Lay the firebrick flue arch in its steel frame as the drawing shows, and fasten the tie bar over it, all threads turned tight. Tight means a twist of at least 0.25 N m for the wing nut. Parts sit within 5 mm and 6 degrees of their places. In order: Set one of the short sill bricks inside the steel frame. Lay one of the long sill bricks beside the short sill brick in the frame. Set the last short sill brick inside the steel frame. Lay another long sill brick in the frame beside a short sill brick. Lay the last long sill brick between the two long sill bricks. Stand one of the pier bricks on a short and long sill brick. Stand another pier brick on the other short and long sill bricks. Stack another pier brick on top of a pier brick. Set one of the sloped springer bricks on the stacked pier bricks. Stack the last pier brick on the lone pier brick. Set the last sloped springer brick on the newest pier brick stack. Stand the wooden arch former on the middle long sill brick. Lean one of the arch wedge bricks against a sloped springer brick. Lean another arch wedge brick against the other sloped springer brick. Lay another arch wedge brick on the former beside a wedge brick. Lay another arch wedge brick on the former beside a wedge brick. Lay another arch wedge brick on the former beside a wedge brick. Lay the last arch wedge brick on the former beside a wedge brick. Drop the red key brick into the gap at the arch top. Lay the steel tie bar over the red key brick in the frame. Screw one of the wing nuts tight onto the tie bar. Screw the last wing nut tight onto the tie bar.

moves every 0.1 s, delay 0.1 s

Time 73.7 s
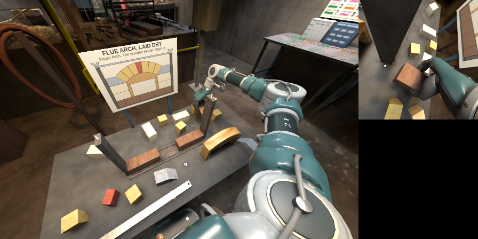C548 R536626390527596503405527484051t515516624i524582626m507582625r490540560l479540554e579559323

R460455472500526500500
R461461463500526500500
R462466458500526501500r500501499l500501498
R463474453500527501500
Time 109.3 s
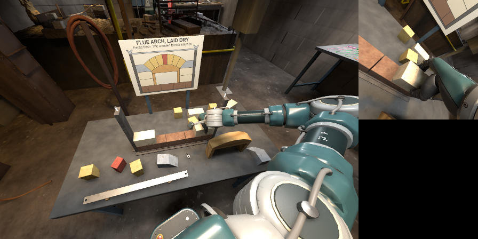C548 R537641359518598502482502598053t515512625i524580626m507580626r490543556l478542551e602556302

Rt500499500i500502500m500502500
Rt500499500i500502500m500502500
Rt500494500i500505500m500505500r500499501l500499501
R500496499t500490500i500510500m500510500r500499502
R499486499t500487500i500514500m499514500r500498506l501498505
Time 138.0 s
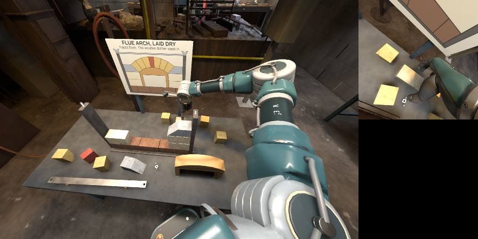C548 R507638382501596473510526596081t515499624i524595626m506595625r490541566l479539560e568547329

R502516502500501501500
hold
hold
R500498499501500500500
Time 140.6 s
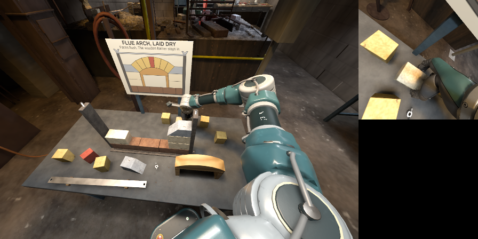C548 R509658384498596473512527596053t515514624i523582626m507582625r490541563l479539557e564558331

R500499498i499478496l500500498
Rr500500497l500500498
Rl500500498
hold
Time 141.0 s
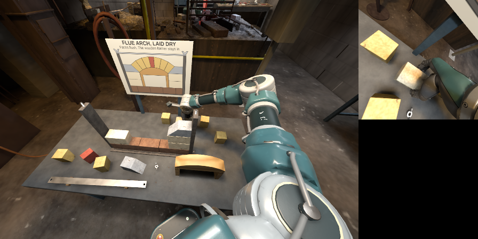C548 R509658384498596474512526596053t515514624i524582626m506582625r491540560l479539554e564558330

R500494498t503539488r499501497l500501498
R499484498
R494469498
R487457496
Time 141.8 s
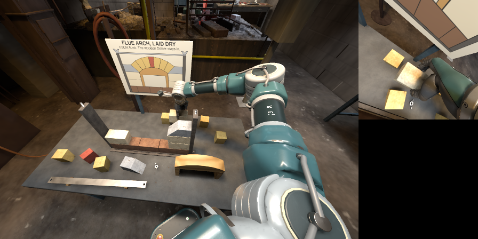C548 R497634380498596474513526596053t515515624i524582626m506582625r490542556l478541551e564549331

R442470480500499500500e462486509
R440474477e457487508
R441479473e455490506
R442483468500499500500e455495504
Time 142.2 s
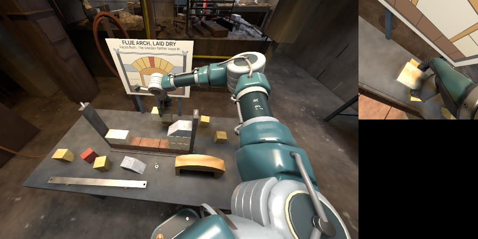C548 R473622372499596474512526596053t515515624i524582626m506582625r490542556l478541551e549543334

R443487466e455495501
R443490466e449498499
R441491468500499500500e447498495
R440492468e445500491
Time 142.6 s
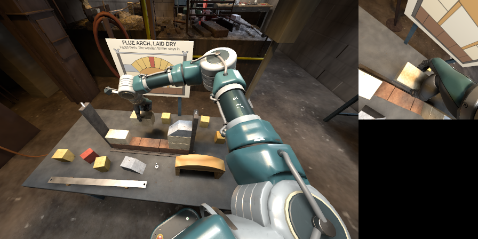C548 R445618357499597474511526596053t515515624i524582626m506582625r490542556l478541551e523541335

R443493471e446502488
R449495474e451504486
R459498480
R470501485
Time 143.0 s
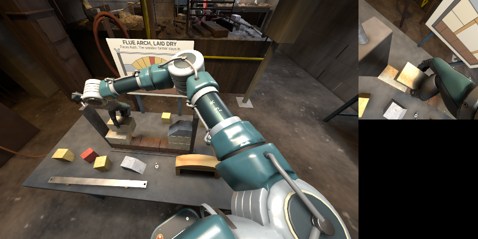C548 R425616348500597474511526596053t515515624i524582626m506582625r490542556l478541551e507541331

R482502490
hold
hold
hold
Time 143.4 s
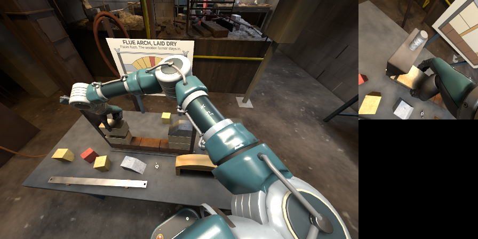C548 R419617345500597474511526596053t515515624i524582626m506582625r490542556l478541551e498543328

hold
hold
R497503499501500500500
R494507499502501500500
R493509499
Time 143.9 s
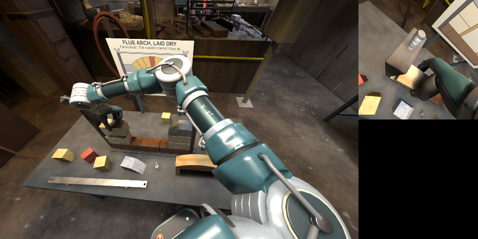C548 R418617345499597474510525596053t515515624i524582626m506582625r490542556l478541551e498544328

R495508498
R497507499501500500500t505539489r500501499l500501500
R498505499
R498504498
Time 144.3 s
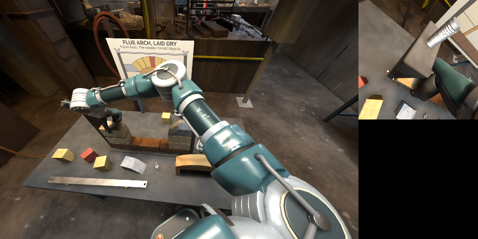C548 R416622345499597476511524596053t515515624i524582626m506582625r490543556l478542551e495547326

R499503498
hold
hold
R499500499t502521497i499489499m500489498
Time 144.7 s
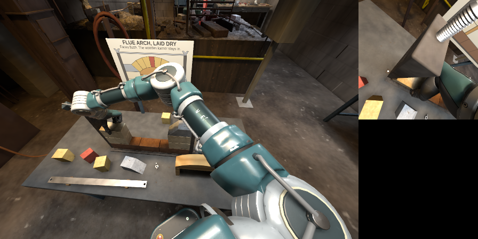C548 R415623345499597476511524597054t515514624i524582626m506582625r490543556l478542551e494548326

Rt499500500i500499500m500499500
Rt500499500i500501500m500501500
Rt500499500i500502500m500502500
Rt501499500i500502500m500502500
R500499498t501499500i500503500m500503500
R500498499t501491500i500508500m500508500r500499504l501498503
R500495499t500487500i500512500m500512500l500499503
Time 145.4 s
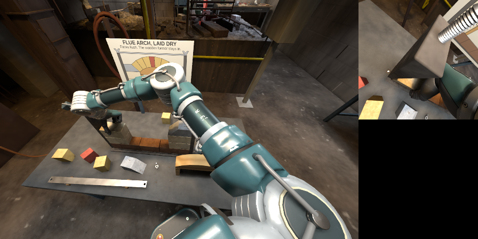C548 R415624345499597476511524597059t515511624i524585626m506585625r490543556l478542551e494548326

R501487499r500498507l500499503
R501477497i500503500m500504500l501497504e500485499
R503465495t500499500i500499500m500499500r500500504l501498504
R506457490r500500502
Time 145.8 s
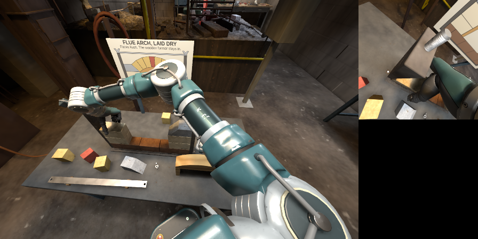C548 R416618345499597476511524596083t515499625i524597626m506597626r490541562l478540555e495544326

R517461478r500500502l500500502
R528474465502501499500
R534497456505503499500r500500502l500500502e519483504
R534519454507505499500e509493502
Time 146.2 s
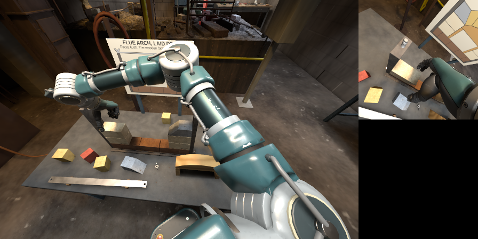C548 R422603337499598478512522597081t515499625i524595626m506595626r490541565l478539558e502534328

R527538458509506498500e493506499
R519550463511506497500e478518495
R511557470510505497500e470527492
R506560477508505498500e472542493
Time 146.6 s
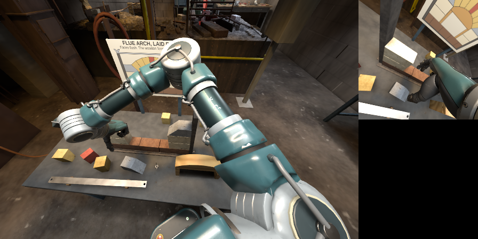C548 R434620319500600494521506598081t515499625i524595626m506595626r490541566l478539559e497538327

R503557484505503499500e481549496
R502552490
R502541495501501500500e499543499
R501531497e503535500
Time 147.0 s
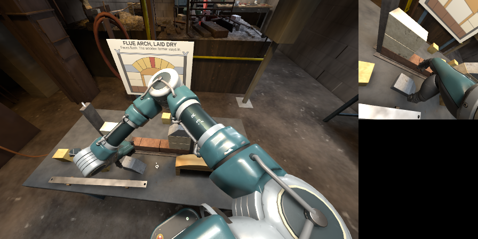C548 R436641314501600500524500597081t515499625i524595626m506595626r490541566l478539560e492553325

R501516499500500500500
R500505499
hold
hold
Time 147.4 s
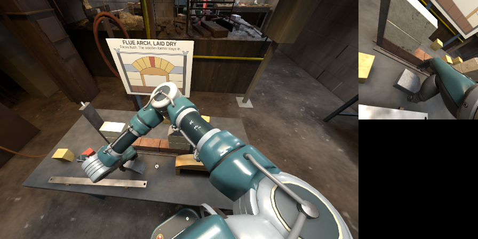C548 R436649313502600500524500597081t515499625i524595626m506595626r490541566l478539560e492562325

R500499499
hold
R500504499t500504500i500497500m500495500
R500512499e503518499
R499518499t500504500i500497500e504525498
R500520499t500504500i500497500m500495500
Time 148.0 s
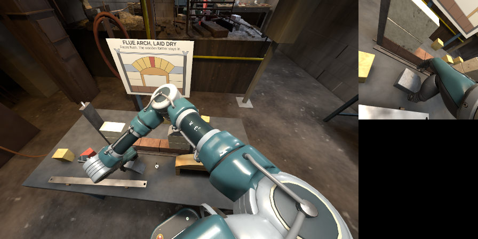C548 R436651313502600500524500597075t515502625i524593626m506591626r490541566l478539560e493565325

R500517499t500504500i500497500m500495500
R500512499i500497500m500495500e502513498
R500508499t500504500i500497500m500495500e502513498
R500505499i500497500m500495500e504512499
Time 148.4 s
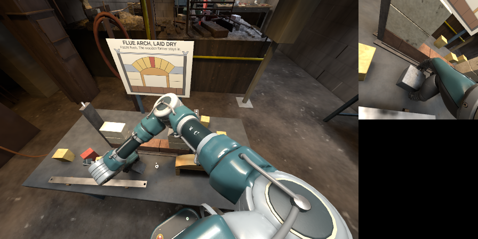C548 R436659313502600500524500597067t515506625i524589626m506586626r490541566l478539560e494572324

R500502499t500503500i500496500m500495500e503509499
R500501499t500504500m500495500
Ri500496500m500499500
Rt500504500i500496500
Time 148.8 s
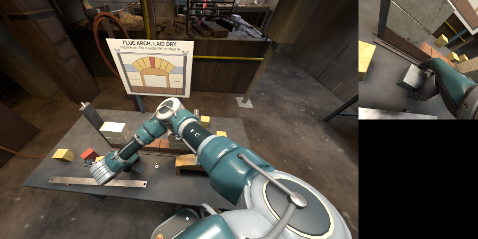C548 R436660313501600500524500597057t515510625i524585626m506581626r490541566l478539560e495576324

Rt500499500i500496500
Ri500496500
Ri500495500
Rt500508500i500497500m500496499r500499499
Rt501524496i499490498m500488497r500500497l501501498
Rt502537491i498483497m500482495
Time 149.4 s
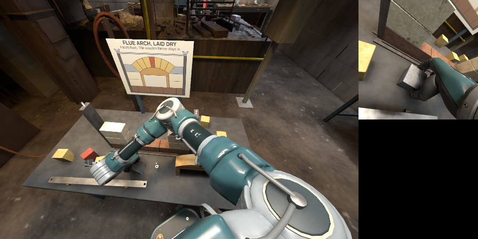C548 R436660313501600500524500597054t515511625i524580626m506580625r490540566l478539559e495576324

Rt503539489i498480496m499481494r500500497l501501497
R499494499t503540488i498478495m499478493r500500497
R498486500l500500498
R496474500501499500500m500478494r500500497l500500498
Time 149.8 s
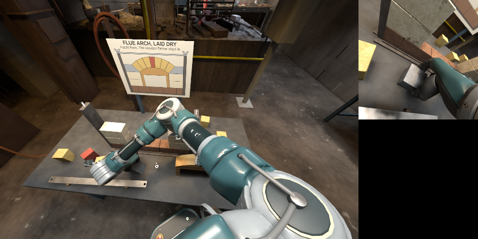C548 R436660313501600500524500597051t515514625i523580625m506580625r490540562l479540556e495576324

R492462501500498500500l500500498
R488453502500497500500i499478496r500500497l500501498e497470505
R486446504500496500500
R484442506500496500500r500501497l500501498
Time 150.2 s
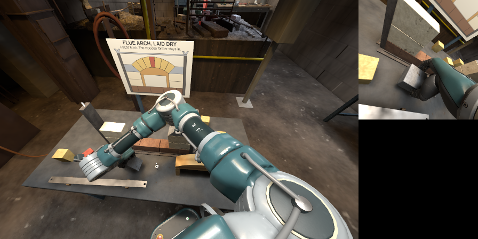C548 R433645314501600500522500598050t515513625i524579625m507579625r490540560l479540554e495567326

R483441510500496500500e499466502
R482442515500496500500
R482444520500495500500r499501499l500501499
R482450527500496500500
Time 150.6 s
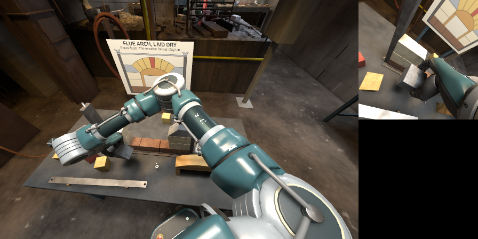C548 R425619320502600500515500599050t515513625i524579625m507579625r490541557l478541552e495550327

R481456535500497500500e503476499
R483469541500497500500e500482498
R486483542
R491496535
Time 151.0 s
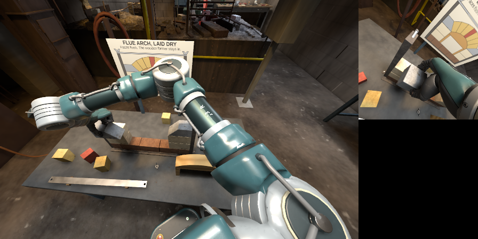C548 R418603333502600499510501599050t515513625i524579625m507579625r490542556l478542551e496543327

R494506525
R497508513
R499504504
Rt504541488r500501499
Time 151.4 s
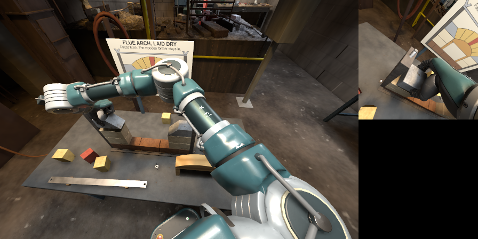C548 R415605345502600499510501600050t515513625i524579625m507579625r490542556l478542551e495544326

hold
hold
R497504499500501499500
R495508500
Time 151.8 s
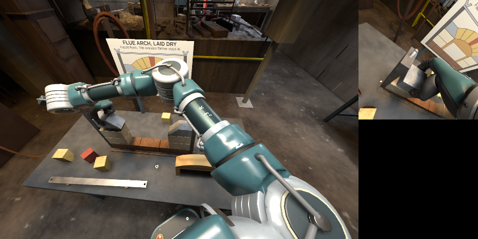C548 R415605345502600499510500600050t515513625i524579625m507579625r490543556l478542551e495544327

R494509500500501499500
R496508500
R497507499500501500500
R498505499
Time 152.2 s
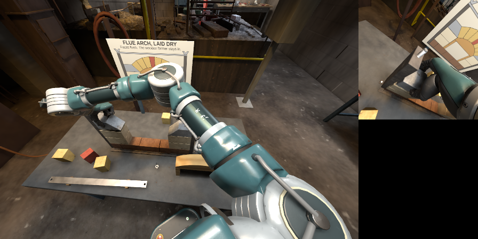C548 R413609346503600499511501599050t515513625i524579625m507579625r490543556l478542551e492548325

R498504499
R499503499
hold
hold
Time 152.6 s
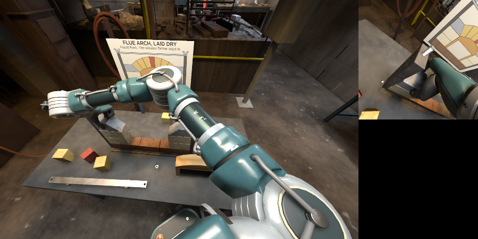C548 R412611346503600499512501599050t515513625i524579625m507579625r490543556l478542551e491549325

Rt502522497i499489499m499489498
Rt499500500i500499500m500499500
Rt500499500i500501500m500501500
Rt500499500i500502500m500502500
Rt500499500i500502500m500502500
Rt500498500i500503500m500502500
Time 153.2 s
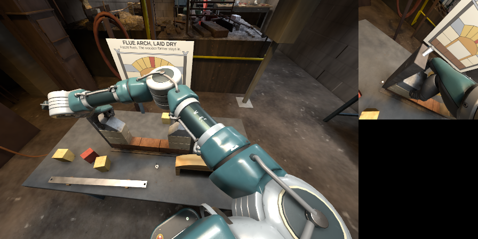C548 R412611346503600499512501599056t515510625i525581626m507581626r490543556l478542551e491549325

R500499498t500493499i500507500m500507500r500499504l501498502
R500496499500499500500t500490500i499512500m500512500l500499503
R501487499500496500500t500493500i499508500m499509500r500498507l501498505
R503476499500492499500t500497500i499503500m499503500l500499504e507484503
R511466498500486498500t500501500r500500504e520476508
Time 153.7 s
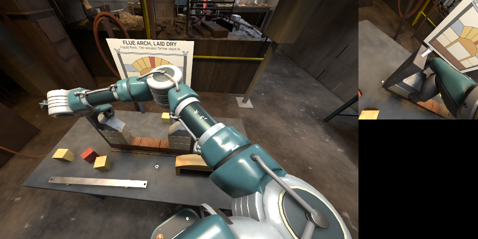C548 R412609346503600499509501600076t515501625i524592626m507592626r490541560l478540554e492548325

R520460496500480498500r500500502l500500502
R533462495501473498500r500500502
R544469493501468497500l501500502
R550478490501466496500r500500502
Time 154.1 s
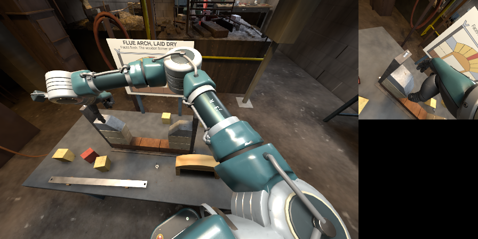C548 R423592345507600501475501597074t515502625i523591626m506591626r490540565l478540558e514536332

R552487488501466496500e572495510
R550494484502465496500l500499501e570498504
R549498482502464497500
R547500480502464497500
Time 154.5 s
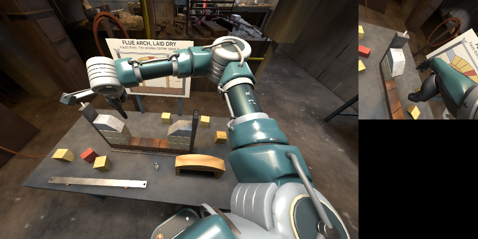C548 R442587341510599507435501576074t515502625i523591626m506591626r490541566l479539559e536534334

R546502478503465498500
R544505476503464498500
R544506475503464498500
R543508475503464499500e556513475
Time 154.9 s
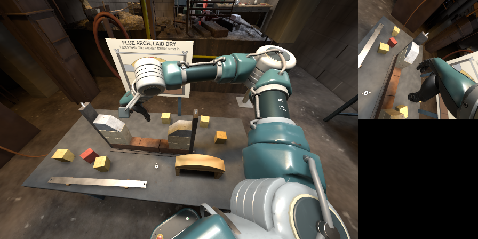C548 R462588332507599515406502533074t515502625i523591626m506591626r490540566l478539560e563539330

R542510474503464499500
R542511474503464500500
R542513475502464500500
R542516476502464501500
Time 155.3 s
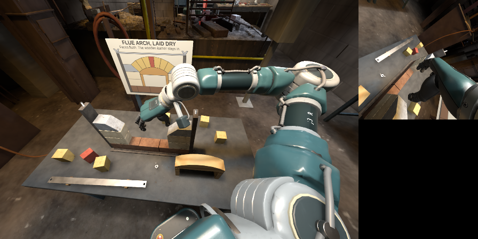C548 R482592320496598521404502473074t515502625i523591626m506591626r490540566l478539560e590547315

R543519477502464501500
R544521478502464501500
R544524480502464502500
R544528483501465502500
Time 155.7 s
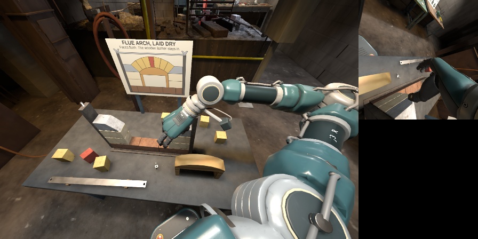C548 R497598311483597519426501433074t515502625i523591626m506591626r490540566l478539560e600552304

R545531486501466502500
R542533490501469502500
R537533493500472502500
R527529495499478501500
